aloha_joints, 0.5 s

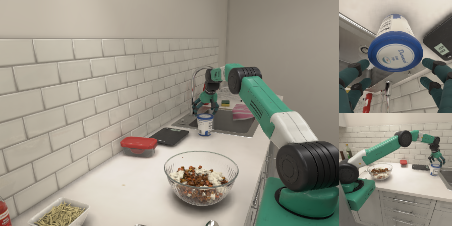R joints 51 60 41 1 49 -92, 552 -611 137, 33 -39 -86, 76 65 0, 89, tips 19 -52 147, 18 53 146, -18 53 146, -18 -53 146. Torso joints 832. Camera 113 645 518, 45 -85 -28, -89 -46 -2
[0.897, 1.044, 0.716, 0.020, 0.852, -1.609, 0.70, 0.019, -0.052, 0.147, 0.018, 0.053, 0.146, -0.018, 0.053, 0.146, -0.018, -0.053, 0.146, 0.832]

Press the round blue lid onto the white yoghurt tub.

[0.895, 1.047, 0.690, 0.015, 0.879, -1.600, 0.55, 0.019, -0.044, 0.147, 0.018, 0.042, 0.146, -0.018, 0.042, 0.146, -0.018, -0.042, 0.146, 0.832]
